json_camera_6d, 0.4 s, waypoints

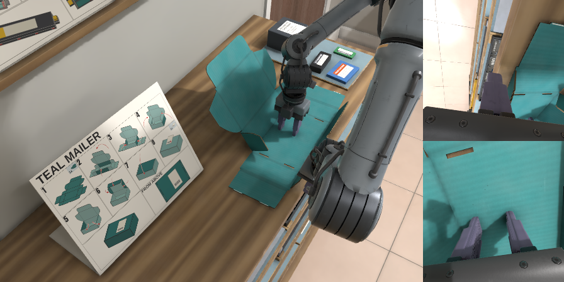R 246 -41 1435, 1 69 72, 83 40 -39, 40. L 267 127 1231, -7 44 89, -84 -51 18, 0. Base. Camera 1872, -1 -69 -72
{"right": {"position": [0.246, -0.041, 1.435], "rotation": [0.557, -0.600, 0.574, 0.831, 0.397, -0.391], "gripper": 0.040}, "left": {"position": [0.267, 0.127, 1.231], "rotation": [-0.537, 0.737, -0.411, -0.840, -0.510, 0.183], "gripper": 0.000}, "base": [0.000, 0.000, 0.000]}

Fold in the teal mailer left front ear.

{"right": {"position": [0.249, -0.036, 1.438], "rotation": [0.557, -0.599, 0.575, 0.830, 0.396, -0.392], "gripper": 0.040}, "left": {"position": [0.224, 0.115, 1.254], "rotation": [-0.537, 0.736, -0.412, -0.843, -0.482, 0.239], "gripper": 0.000}, "base": [0.000, 0.000, 0.000]}
